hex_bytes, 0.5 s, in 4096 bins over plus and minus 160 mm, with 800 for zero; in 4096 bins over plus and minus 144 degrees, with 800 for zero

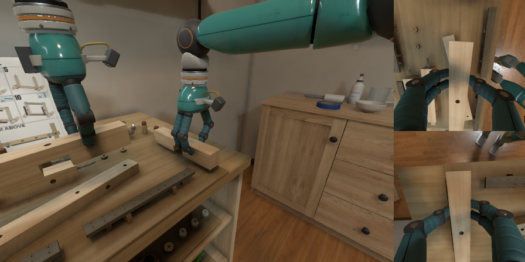R -5 197 391, 0 100 0, -71 0 -71, 29, tips 0 -22 144, 12 24 146, -12 24 146. L -189 116 266, 3 100 2, 69 0 -72, 29, tips 0 23 145, 12 -23 146, -12 -23 146. Base. Head -13 22. Camera 258, 0 38 92, 100 0 0

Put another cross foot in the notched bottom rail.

8A26F35FE7EE7F698FE408008008008008008008008008008037FE71F8018236E6E36800800800800800800800800800800800800800800
